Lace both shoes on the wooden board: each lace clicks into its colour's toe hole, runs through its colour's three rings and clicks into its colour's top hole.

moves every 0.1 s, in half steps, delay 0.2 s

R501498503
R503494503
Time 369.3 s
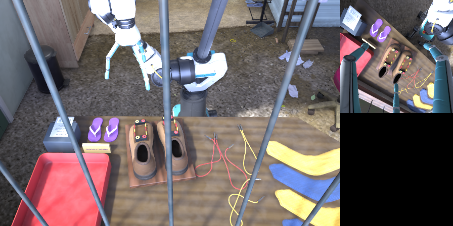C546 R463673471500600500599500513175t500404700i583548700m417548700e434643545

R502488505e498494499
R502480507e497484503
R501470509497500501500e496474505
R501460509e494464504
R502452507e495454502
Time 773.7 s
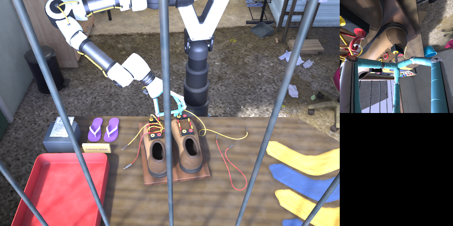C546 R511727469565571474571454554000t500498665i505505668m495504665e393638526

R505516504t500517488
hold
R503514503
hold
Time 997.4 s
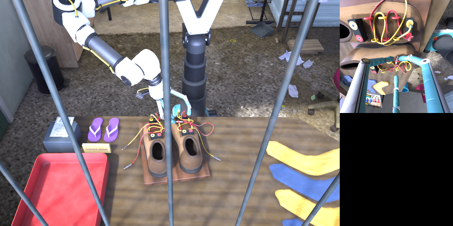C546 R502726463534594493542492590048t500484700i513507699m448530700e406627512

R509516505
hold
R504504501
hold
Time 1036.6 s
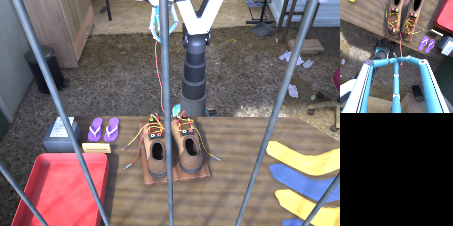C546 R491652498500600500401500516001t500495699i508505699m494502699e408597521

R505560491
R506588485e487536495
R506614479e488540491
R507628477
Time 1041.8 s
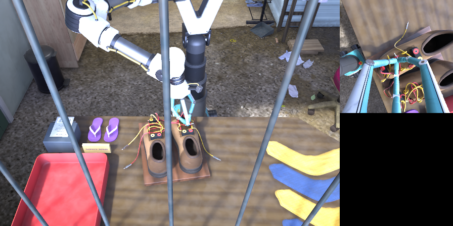C546 R514728459520597485424505435000t500496699i508505699m494503699e422624496

Rt500499500i503501499m500499500
Rt500500501i503502500
Ri502501501m501499500
Ri500500501
Rt500499500
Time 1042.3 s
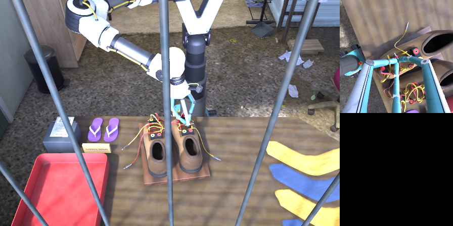C546 R514728460520597485424505435005t500497699i512508698m493505700e423624496

Rm501498499
hold
hold
R506492502
R505484504499498502500
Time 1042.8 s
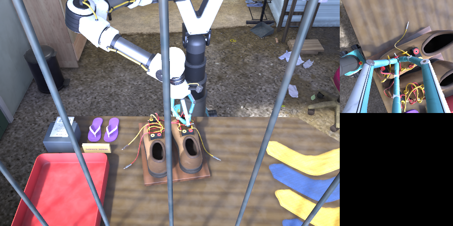C546 R514728460520597485424505435004t500497698i511507699m493505699e422624496

R509476505498496506500
R511470504497490514500
R519476501498482527500
R524484499498474538500t500501500i501500501
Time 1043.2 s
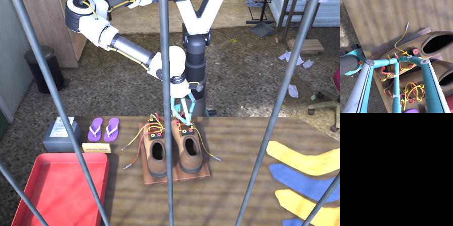C546 R515725460518597485425504434004t500496699i511507699m493504699e424622495

R529492498501468548500
R530496499502466550500
R530496499504466551500i501500500e631468444
R530498499505466549500
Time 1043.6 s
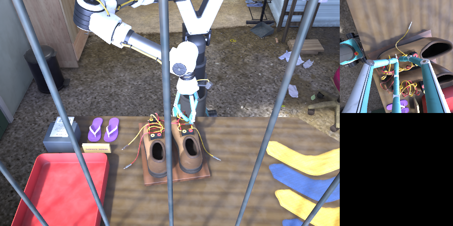C546 R517723459500599485437489424005t500496699i512508700m493504699e441616485

R528498500506468545500
R523498500508472540500
R516498502506482528500
R508498501
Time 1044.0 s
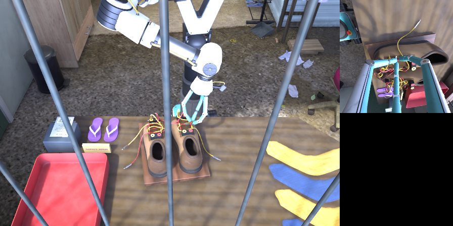C546 R521723459475596486458476413005t500496699i513508700m493504699e462613478

hold
hold
hold
hold
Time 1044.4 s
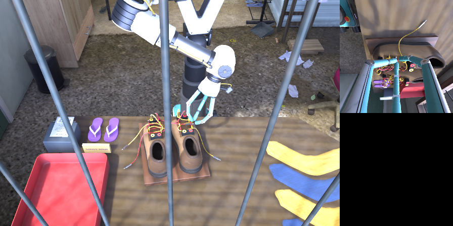C546 R521723459467593486465474410005t500496699i513508700m493504699e467613477

hold
Rt500489500m489506500
Rm488507501
Rm484510503
Rm483510503
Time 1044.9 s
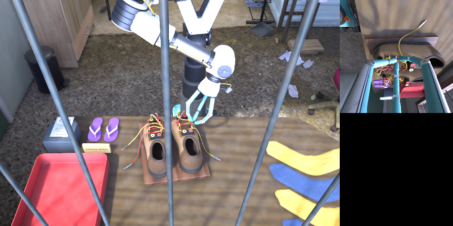C546 R521723459467593486465474410014t500489699i513508700m488507699e467613477

Rm484509501
Rm486508500
Rm486508499
Rm486508498
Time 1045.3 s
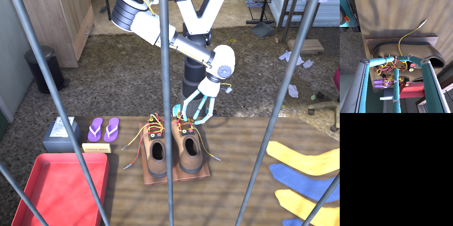C546 R521723459467593486465474410033t500485699i513508700m467519702e467613477

Rm487508498
hold
Rm496502499
hold
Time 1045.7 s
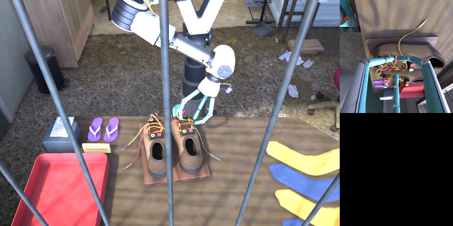C546 R521723459467593486465474410046t500485699i513508700m450529700e467613477

hold
hold
hold
R499498502
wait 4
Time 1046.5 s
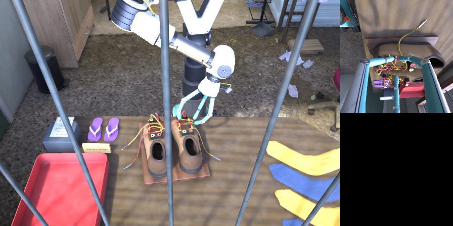C546 R521723459467593486465474410047t500485699i513508700m448530699e467613477

R498504499500510496500
R494510500500518494500
R490516498501524492500
R488520498501522492500
R492518499
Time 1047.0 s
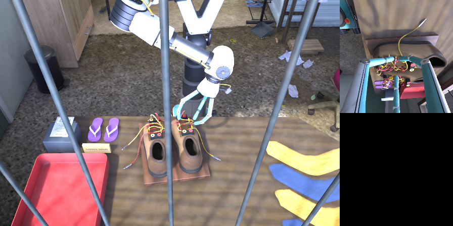C546 R520724459469594488459475412047t500485699i513508700m448530699e465615477

R496516500499508497500
hold
R501504503
R501500503500500500500
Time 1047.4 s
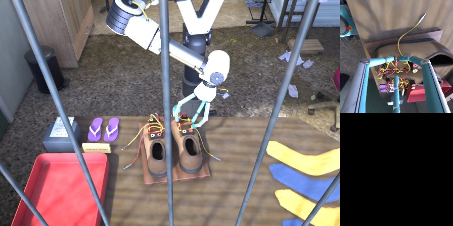C546 R519727458471595491451477416047t500485699i513508700m448530699e463617477

hold
hold
hold
Rt500507500i493496500
hold
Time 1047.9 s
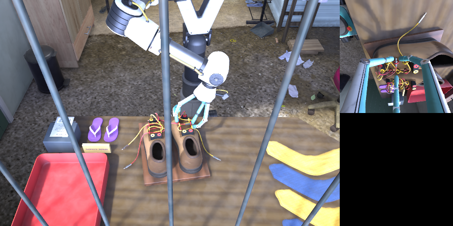C546 R519728458471595491451477416047t500485699i513508700m448530699e463617477

hold
Ri495497499
Rt500501500i492496498
Ri490495497
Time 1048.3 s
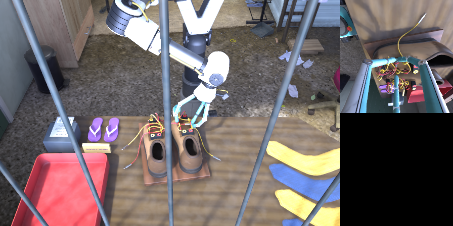C546 R519728458471595491451477416040t500491699i508505700m448530699e463617477

Rt500502500i488494496
Rt500503500i487494495
hold
Rt500504499i487495494
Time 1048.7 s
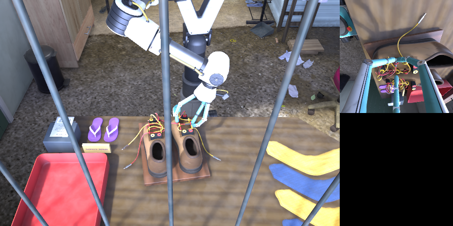C546 R519728458471595491451477416038t500490700i506503700m448530699e463617477

Rt500505498
Rt500506497i489496494
Ri490496495
Rt500506497i491496496
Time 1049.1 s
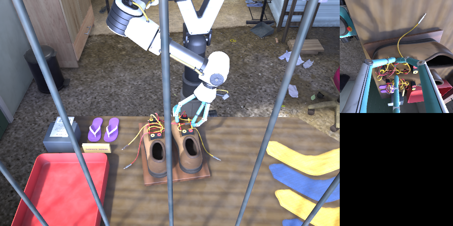C546 R519728458471595491451477416037t500491700i504503699m448530699e463617477

R501496503i491496497
R504496501t500505498i492495498
R508496501500498500500t500504499
R511496500499496502500t500503500i492494498
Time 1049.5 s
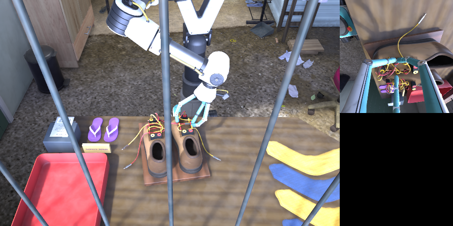C546 R519728458471595491451477416037t500492699i505504699m448530699e463617477

R511498500
hold
R506498502
Rt500499500i506500500
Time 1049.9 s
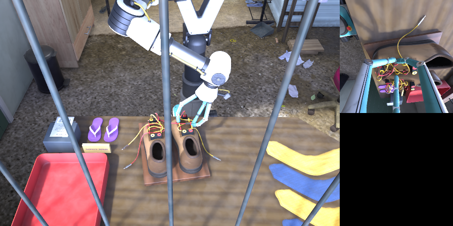C546 R521728458470595490453477415035t500492700i501503699m448530699e464617477

Rt500497500i511501500
Rt500495500i513502500
Rt500499500i504501500
Rt500501500i496500500
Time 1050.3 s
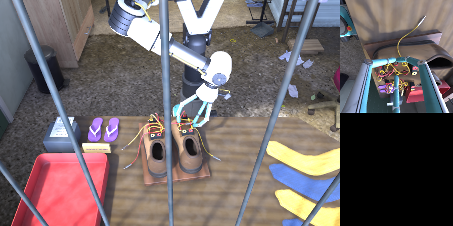C546 R521728458470595490453477415041t500490699i511503699m448530699e465617477

Ri494500500
Rt500494500i503504500
Rt500494500
hold
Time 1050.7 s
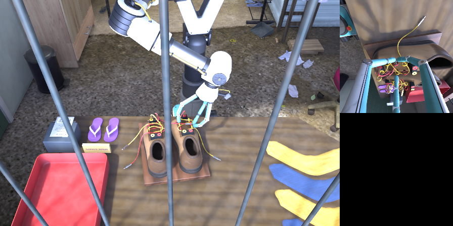C546 R521728458470595490453477415041t500489699i508504699m448530699e465617477

hold
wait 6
R501488503
R501478503
R499466504500500496500
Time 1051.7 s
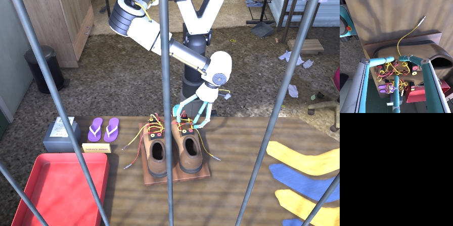C546 R521728458470595490453477415047t500485699i513507699m448530699e465617477

R492464503498502489500
R481472505498504478500
R470484506496508466500e384498539
R463492507497510458500e366508551
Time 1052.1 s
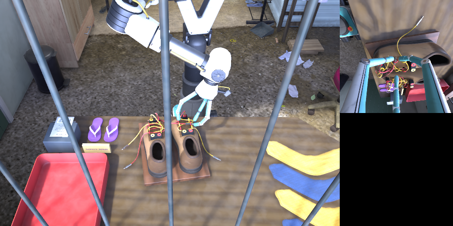C546 R520723458474596490451478416047t500485699i513507699m448530699e458614479

R460498508496512455500e356524562
R462500509498512456500e364530568
R467504509498510461500e382540566
R476510506498508471500e416536551
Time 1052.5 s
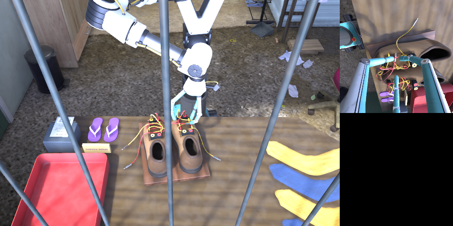C546 R515722459496599489443489419048t500485699i513507699m448530699e436617488

R488518504498504482500e449528532
R497522501499502491500
R503524503
R503522503
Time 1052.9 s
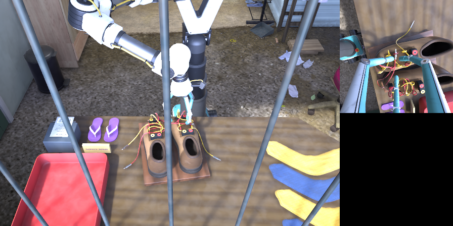C546 R512725459512599488438498421048t500485699i513508699m448530699e425621494

R503520503
hold
hold
Rt500499501i501501501
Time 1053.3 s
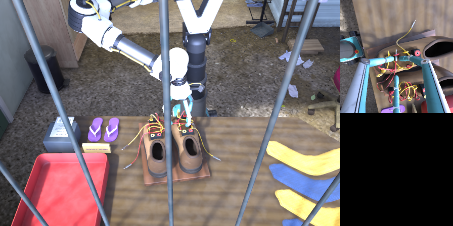C546 R512728459513598488438499422047t500485699i513507699m448530699e425623493

Rt500498501i501501502
Rt500497502i501501503
Rt500496501i502502503
R501504503t500508501i492496502
Rt500510500i491496502
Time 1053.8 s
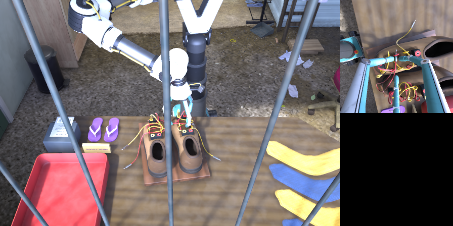C546 R512728459513598488438499422047t500485700i513507700m448530699e425623494

Rt500512499i490496501
Rt500503499i488494498
Rt500498498i487493495
Rt500495497i489493494
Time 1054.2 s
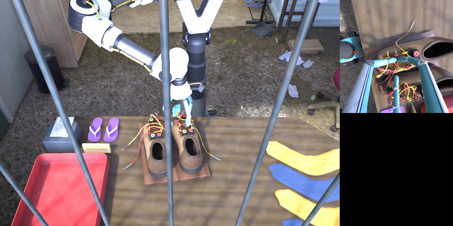C546 R513727459513598487438498421038t500495700i509506702m448530699e425623494

Rt500495497i493496495
Rt500498499i497497496
Rt500501501i503500498
Rt500507503i509502501
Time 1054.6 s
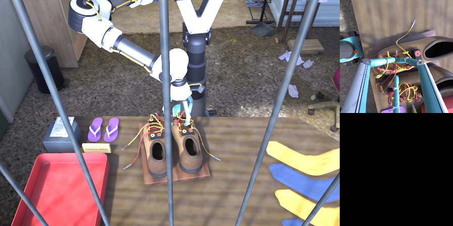C546 R512729459513598488438499422037t500488697i502502697m448530699e425623493

Ri513503504
Rt500507502i512503505
Rt500508500i506502504
Rt500508497i501501503
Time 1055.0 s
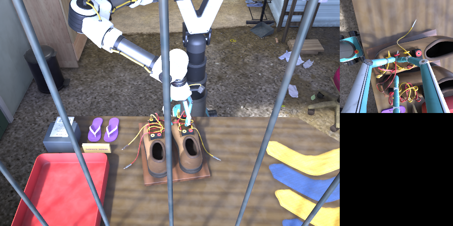C546 R512729460513599489438499421041t500491701i510504698m448530699e425623493

Rt500505496i497500503
R504502495500494500500t500498497i495500502
R507500494499488502500t500495497i494500501
R510500495499484502500t500495497i494500499
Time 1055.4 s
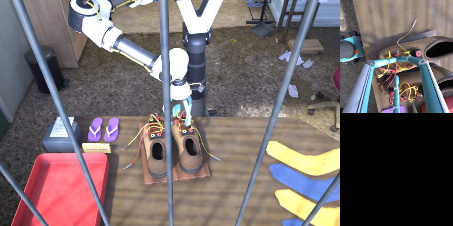C546 R513728460513598488438499421038t500493700i509504701m448530699e425623493

R512500496499482502500i496501498
R509500499500486500500t500501501i500502497
R506498500t500503502i505502497
Rt500507502i510502499
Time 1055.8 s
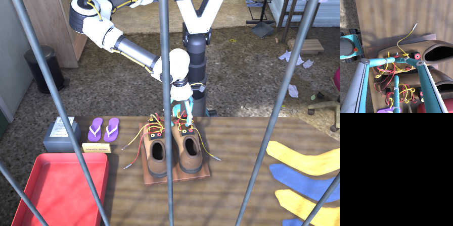C546 R514728459513599489445498416038t500488697i502504699m448530699e427623493

Rt500507502i505500501
Rt500507502i501499502
Ri498498502
Rt500504499i498499501
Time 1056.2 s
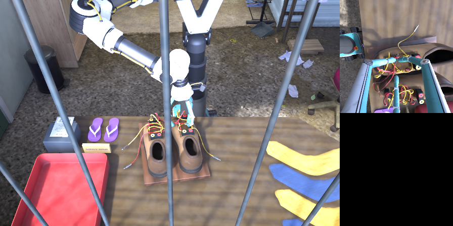C546 R514728459514599490448499415040t500492701i510506698m448530699e426623493

Rt500502497i498499501
Rt500490499i507504499
Rt500489499i509505498
Rt500485501i509505498
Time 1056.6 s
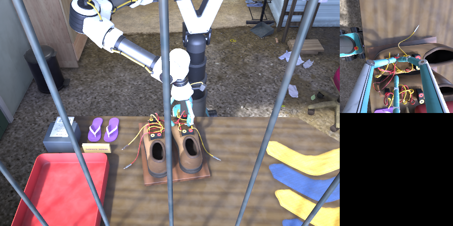C546 R514728459514599490448499415039t500492700i508505700m448530699e426624493

Rt500483503i508503500
Rt500486504i506501503
Rt500492504i501497503
Rt500497503i494493502
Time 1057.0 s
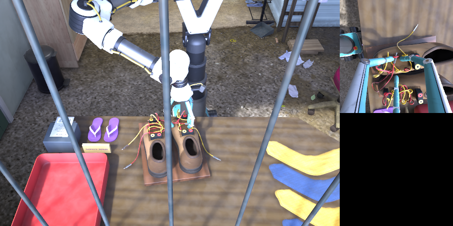C546 R514728458514598490447498415051t500484700i517510697m448530699e426623493

Rt500499503i493494502
Rt500499503i492493501
hold
Rt500495499i503504498
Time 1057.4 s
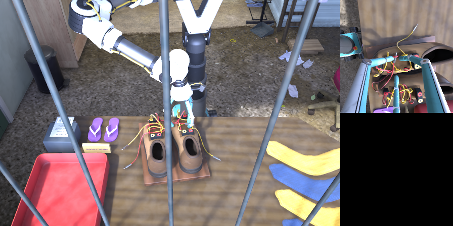C546 R514728458514598490447498415044t500486702i511505701m448530699e427623493

Rt500492498i505505498
Rt500493497i505505498
Rt500490500i504503500
R505496504t500489502i505503501
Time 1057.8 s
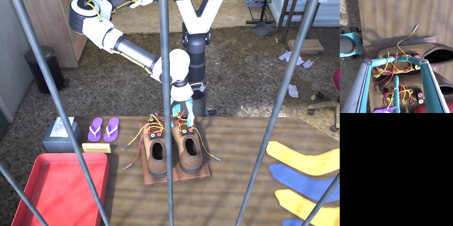C546 R514728458514599490447499415045t500486700i511507699m448530699e427624492

R502486505t500492504i505502502
R502478507499500502500t500498503i505501503
R505472508499498508500t500503503i502500503
R512472507499496519500t500505502i497497500
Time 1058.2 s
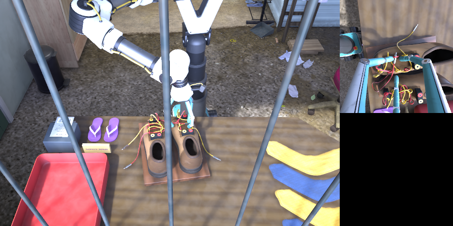C546 R514727458514599490447498415051t500482701i516509700m448530699e426623493

R522480504498492532500t500502501i493495498
R533488502497490542500t500499499i494496497
R538496502496488548500t500498498i498500499e632464437
R540498503498488551500t500499497i502502500e643470442
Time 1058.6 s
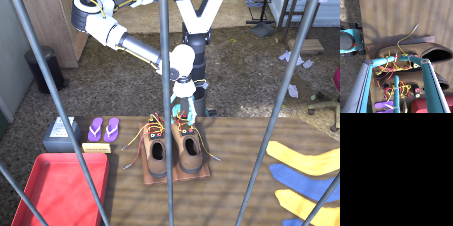C546 R515724459503599489451492413046t500486703i512506700m448530699e437618487

R535500503498490549500e641480452
R532500502499490542500t500500499e625486465
R521498502500494528500e581496480
hold
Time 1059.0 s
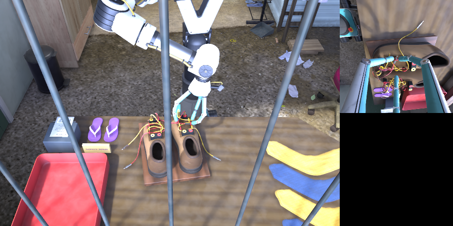C546 R519724459476596487461478411047t500484700i513507699m448530699e461614478

hold
hold
hold
hold
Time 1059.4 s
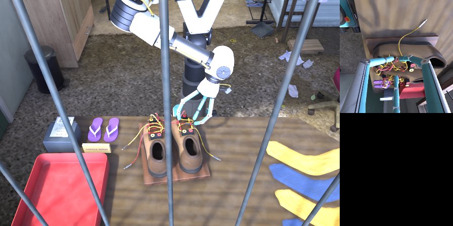C546 R521723459468594487464475410048t500484700i513507699m448530699e466614477

Rt500505499i495497500
hold
Rt500503500
Ri498499500
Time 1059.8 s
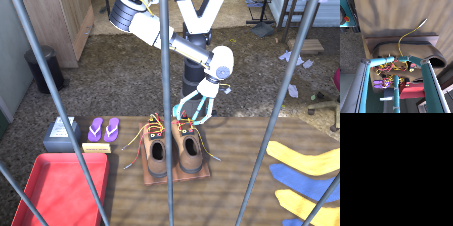C546 R520723459468594486465475410042t500488699i509505699m448530699e466614477

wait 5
R490498503498508495500
R479496505496516488500
R461494506495526479500
R450494508496534473500
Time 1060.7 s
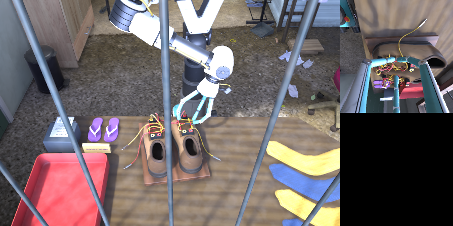C546 R520724459469594487462475411041t500489700i508504699m448530699e463614478

R445496509496538471500
R450498508498536471500
R466504506500526478500
R481512505501516487500
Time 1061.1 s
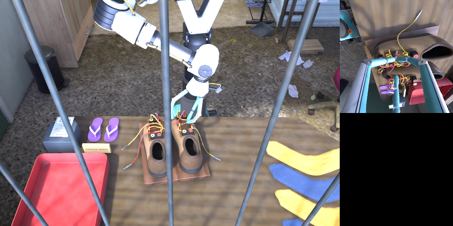C546 R512723460481598489443480420041t500489700i507504699m448530699e445615483

R494520504
R501524503
R504522500
R506516500500498500500
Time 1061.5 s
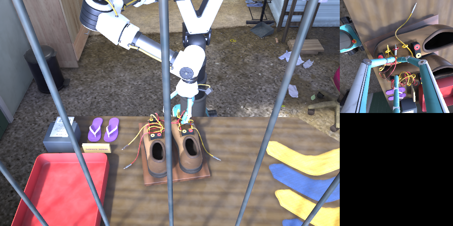C546 R509726460488599491434485426041t500489700i507504699m448530699e440618485

R511510500500496500500
R513502499500494500500
R518498498500490500500i501500501
R518498498498488499500i503498501
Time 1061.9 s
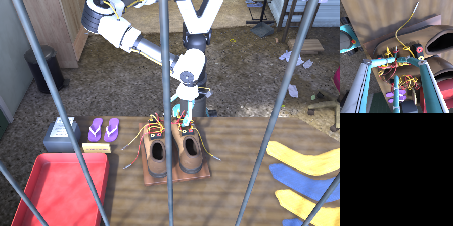C546 R510729460488599491435485426040t500489699i506505699m448530699e441619485

R518496498498488499500i505498502
R515496499498490499500i508498503
R513496501500492500500i509499503
Ri509501503
